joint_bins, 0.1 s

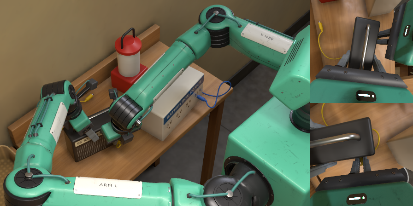R joints 89 -6 -102 88 -109 83 -70, 528 158 48, 31 -7 -95, -22 -97 0, 11. L joints 100 48 -112 97 113 -65 119, 592 213 90, -8 -33 -94, -98 22 0, 65. Torso joints 559. Base. Camera -210 737 1311, 46 -46 -76, -70 -71 1

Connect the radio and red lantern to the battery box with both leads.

128 128 128 127 128 128 127 0 128 128 128 128 128 128 128 127 128 128 128 128
